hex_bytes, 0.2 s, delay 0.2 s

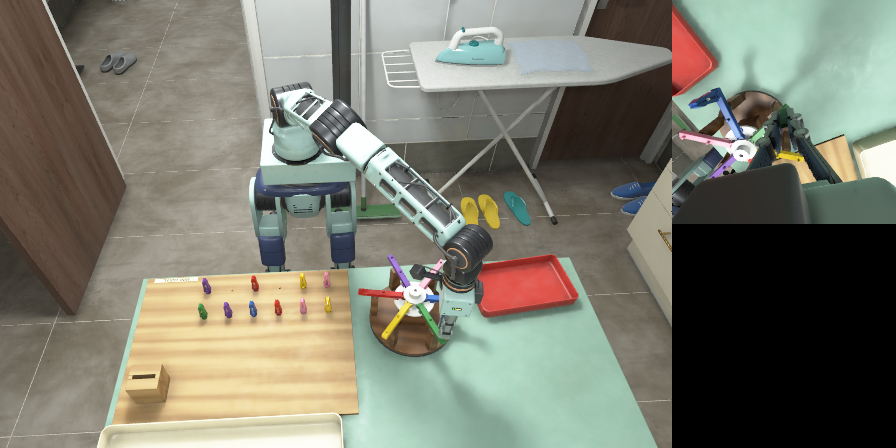R 222 972 570, 0 100 1, -13 1 -99, 11. Base. Camera 1131, -2 74 67, 100 2 0

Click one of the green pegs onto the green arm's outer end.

7FF7FF7F7800800800FF2800800800
